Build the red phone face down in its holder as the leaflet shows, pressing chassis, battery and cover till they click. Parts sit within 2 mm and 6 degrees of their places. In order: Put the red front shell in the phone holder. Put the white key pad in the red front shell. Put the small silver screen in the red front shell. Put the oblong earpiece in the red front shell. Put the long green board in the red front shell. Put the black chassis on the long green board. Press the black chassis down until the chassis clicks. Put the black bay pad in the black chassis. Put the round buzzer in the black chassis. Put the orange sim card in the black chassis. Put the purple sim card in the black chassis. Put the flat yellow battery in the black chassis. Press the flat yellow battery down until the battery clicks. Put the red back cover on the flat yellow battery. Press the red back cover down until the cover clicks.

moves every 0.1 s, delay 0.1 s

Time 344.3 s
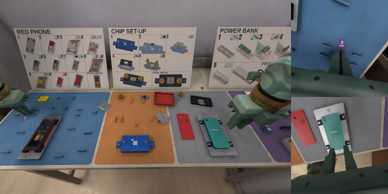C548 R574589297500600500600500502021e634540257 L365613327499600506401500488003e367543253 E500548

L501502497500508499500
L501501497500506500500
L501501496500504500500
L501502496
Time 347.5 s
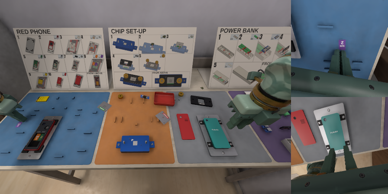C548 R574589297500600500600500502021e634540257 L366613318501600506402500518003e364542244 E500548

L500501496
L499501496
L499501496
L499501495
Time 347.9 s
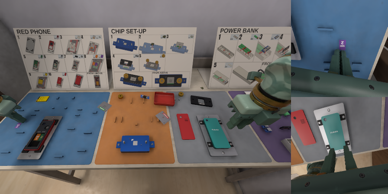C548 R574589297500600500600500502021e634540257 L366613317501600506402500518003e364542243 E500548

L499501496
L499501497
L499502496
L499502496
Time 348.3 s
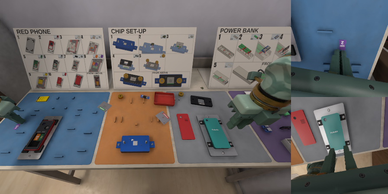C548 R574589297500600500600500502021e634540257 L366613316501600506402500518003e364542241 E500548

L499501496
L499501495
hold
hold
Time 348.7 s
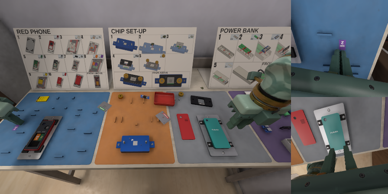C548 R574589297500600500600500502021e634540257 L366613314501600506402500518003e364542240 E500548

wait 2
L500501499
L499501498
L499501497
L499501496
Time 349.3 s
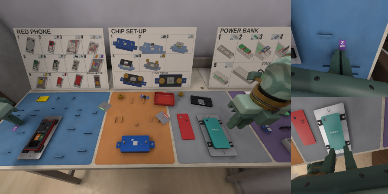C548 R574589297500600500600500502021e634540257 L366613314501600506402500518003e363542240 E500548

L499501496
L499501496
L500501497
L500501496
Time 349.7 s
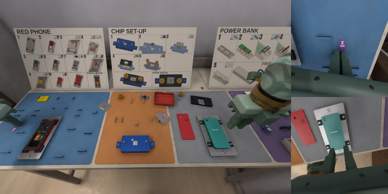C548 R574589297500600500600500502021e634540257 L366613313501600506402500518003e363542239 E500548

L500501495
L499502495
L499501496
L499501496
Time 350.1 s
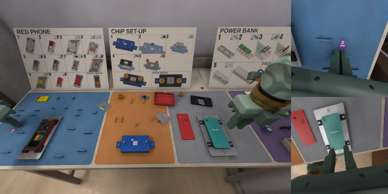C548 R574589297500600500600500502021e634540257 L365613312501600506402500518003e363542237 E500548

L499502496
L499501497
L500501497
L500501497
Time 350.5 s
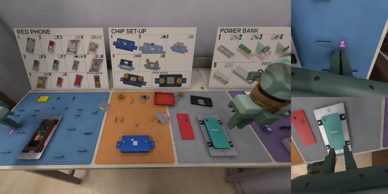C548 R574589297500600500600500502021e634540257 L365613310501600506402500518003e363542236 E500548

L500501496
L499501496
L499502496
L499501496
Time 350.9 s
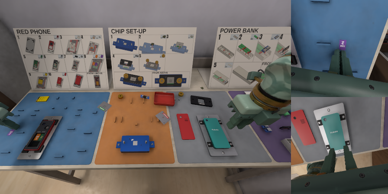C548 R574589297500600500600500502021e634540257 L365613309501600506402500518003e363541235 E500548

L499501495
L499501495
L499501497
L499501497
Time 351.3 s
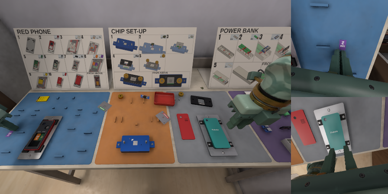C548 R574589297500600500600500502021e634540257 L365613308501600506402500518003e363541234 E500548

L499501496
L499501496
L500501497
L500501497
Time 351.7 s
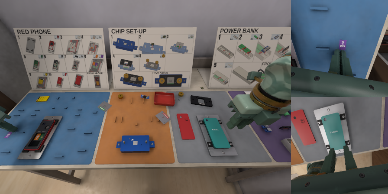C548 R574589297500600500600500502021e634540257 L365613307501600506402500518003e363541233 E500548

L499501496
L499501496
L499501497
L500501498
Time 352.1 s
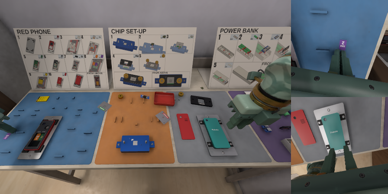C548 R574589297500600500600500502021e634540257 L364613305501600506402500518003e363541232 E500548

L499501497
L499501496
L499501495
hold
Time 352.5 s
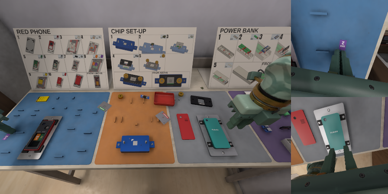C548 R574589297500600500600500502021e634540257 L364613304501600506402500518003e362541231 E500548

L499501497
L499501496
L499502495
L499501497
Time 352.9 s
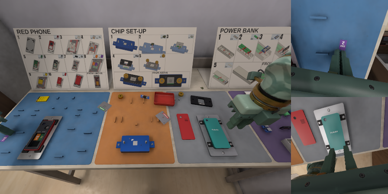C548 R574589297500600500600500502021e634540257 L364613303501600506402500518003e362541229 E500548

L499501496
L500501497
L500501497
L499501496
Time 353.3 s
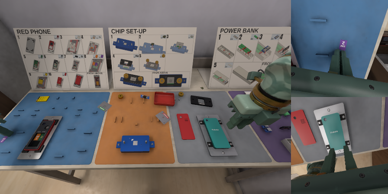C548 R574589297500600500600500502021e634540257 L364613302501600506402500518003e363540228 E500548

L499501496
L499501497
L499501497500498500500
L498501497500496500500
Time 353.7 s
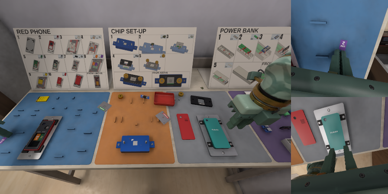C548 R574589297500600500600500502021e634540257 L364613301501600506402500517003e362540227 E500548

L498501497500493500500
L497502497500491500500
L498502497499491500500
L498501496499492500500
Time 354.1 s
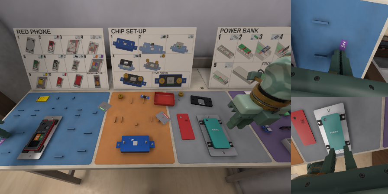C548 R574589297500600500600500502021e634540257 L363613300500600506400500507003e362540226 E500548

L498501497500495500500
L499501496
L499501496500499500500
L500501496
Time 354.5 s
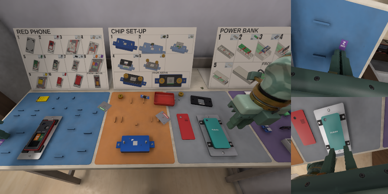C548 R574589297500600500600500502021e634540257 L362613299500600506400500501003e362540225 E500548

hold
L500501498
hold
hold
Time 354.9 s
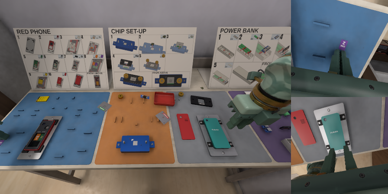C548 R574589297500600500600500502021e634540257 L362613298500600506400500500003e362540225 E500548

L500502498
L500501497
L500501496
L500502495
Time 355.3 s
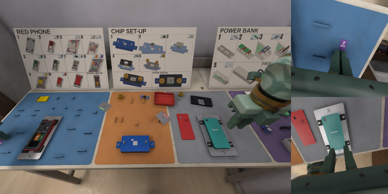C548 R574589297500600500600500502021e634540257 L362613298500600506400500500003e362540224 E500548

L500502496
L500501495
L500501495
L500501496
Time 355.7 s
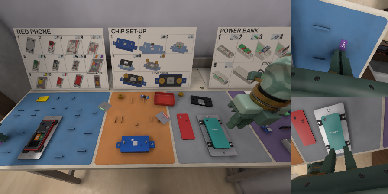C548 R574589297500600500600500502021e634540257 L362613297500600506400500500003e363539223 E500548

L500502497
L500502497
L500501496
L500501496
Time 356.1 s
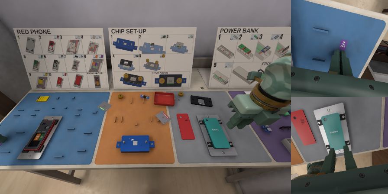C548 R574589297500600500600500502021e634540257 L362613296500600507400500500003e363539222 E500548

L500501496
L500501496
L500501497
L500502496
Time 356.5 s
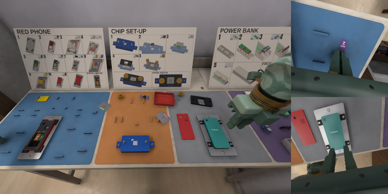C548 R574589297500600500600500502021e634540257 L362613294500600506400500500003e363539221 E500548

L500502496
L500501495
L500501495
L500502496
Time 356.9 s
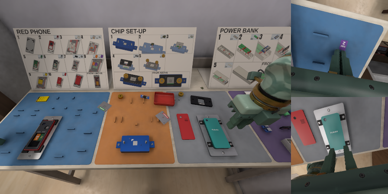C548 R574589297500600500600500502021e634540257 L362613293500600506400500500003e363539220 E500548

L500502496
L500501495
L500502494
L499501495
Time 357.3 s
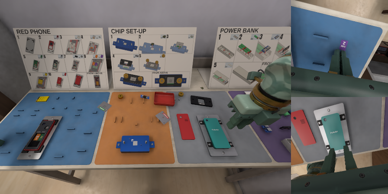C548 R574589297500600500600500502021e634540257 L363613292500600507400500500003e363538219 E500548

L499502495
L499502495
L500502495
L500501496
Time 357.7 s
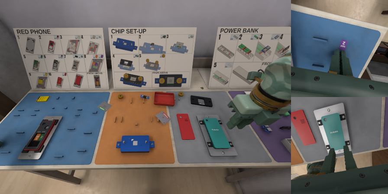C548 R574589297500600500600500502021e634540257 L362613291500600506400500500003e363538217 E500548

L500501496
L500501496
L500501496
L500501496
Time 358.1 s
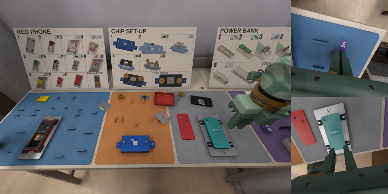C548 R574589297500600500600500502021e634540257 L362613289500600506400500500003e363538216 E500548

L500501496
L500501496
L500501496
L499501496
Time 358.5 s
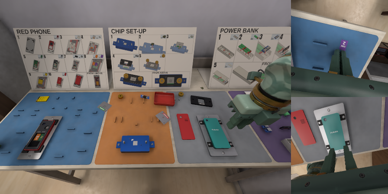C548 R574589297500600500600500502021e634540257 L362613288500600507400500500003e363537215 E500548

L499501496
L500501495
L500501495
L500501496
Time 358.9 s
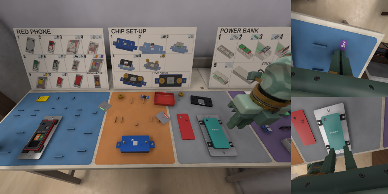C548 R574589297500600500600500502021e634540257 L362613287500600506400500500003e364537214 E500548

L500501496
L500501496
L500501496
L500501496
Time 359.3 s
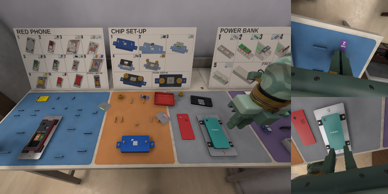C548 R574589297500600500600500502021e634540257 L362613286500600506400500500003e364537213 E500548

L499502495
L499501495
L500501495
L500501495
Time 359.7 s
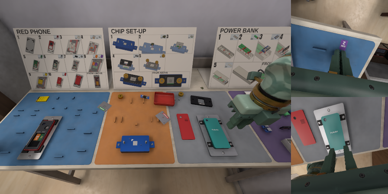C548 R574589297500600500600500502021e634540257 L362613285500600507400500500003e364536212 E500548

L500502496
L500501496
L500501495
L500501495
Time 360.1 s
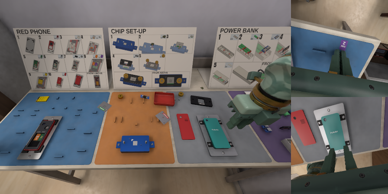C548 R574589297500600500600500502021e634540257 L362613283500600507400500500003e364536211 E500548

L500501496
L500502496
hold
hold
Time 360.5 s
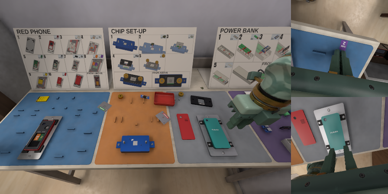C548 R574589297500600500600500502021e634540257 L362613282500600507400500500003e365536210 E500548

L500502497
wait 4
L499502497
L499501496
L498501495
